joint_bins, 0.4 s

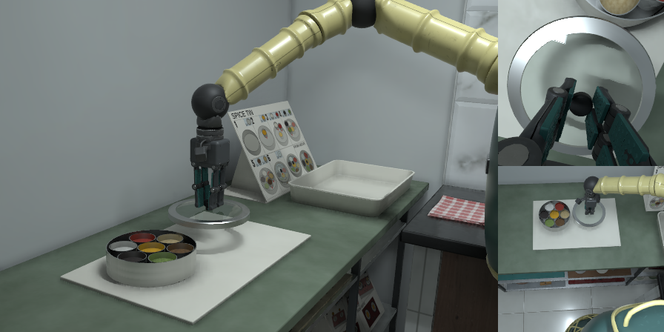R joints 114 18 48 91 117 59 -28, 793 -28 113, -1 0 -100, 100 -10 -1, 25. Torso joints 711. Base. Camera 208 1082 498, 39 -89 -23, -91 -41 4

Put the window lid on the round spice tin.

120 98 138 102 138 135 135 33 129 128 128 128
